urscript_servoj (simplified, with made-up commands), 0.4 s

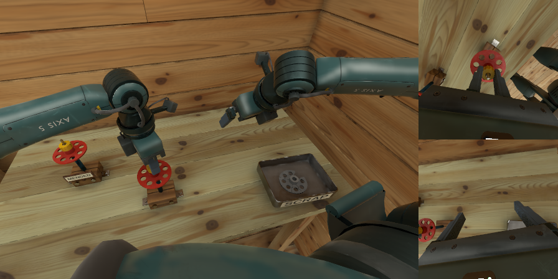R joints 103 77 -104 135 -119 70 63, 432 -288 1027, 56 0 -83, 0 -100 0, 110. L joints 84 10 -88 91 -95 91 1, 427 -30 966, 0 -1 -100, -98 -18 0, 24. Torso joints 423. Base. Head -25 46. Camera 103 -35 1353, 64 -29 -71, -42 -91 0
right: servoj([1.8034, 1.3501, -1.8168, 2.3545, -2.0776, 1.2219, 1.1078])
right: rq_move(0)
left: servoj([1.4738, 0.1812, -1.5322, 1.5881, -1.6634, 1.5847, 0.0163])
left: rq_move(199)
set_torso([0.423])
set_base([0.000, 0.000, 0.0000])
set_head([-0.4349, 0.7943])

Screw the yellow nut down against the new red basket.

right: servoj([1.8038, 1.3489, -1.8165, 2.3553, -2.0778, 1.2234, 1.1094])
left: servoj([1.4945, 0.1894, -1.5578, 1.6015, -1.6503, 1.5631, -0.8882])
left: rq_move(255)
set_base([0.000, 0.000, -0.0001])
